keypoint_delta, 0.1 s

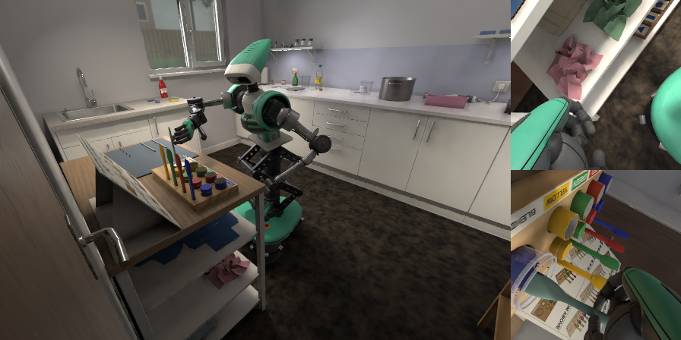R -384 344 952, -81 24 -53, 55 1 -84, 1, tips 18 34 106, 19 56 108, 7 44 64, -10 43 56, -22 42 51. L 50 832 1019, 39 90 19, 81 -43 40, 12, tips 17 -28 107, 18 -67 108, 6 -43 74, -10 -40 66, -22 -39 59. Base. Camera 1347, -1 46 89, 100 3 0

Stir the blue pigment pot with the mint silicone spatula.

R521501510502499497497499504t500503498i501495497m500500500r500500501l500500500 L500500500t500500500i499500500m500500500r500501500l500500500 B500500500
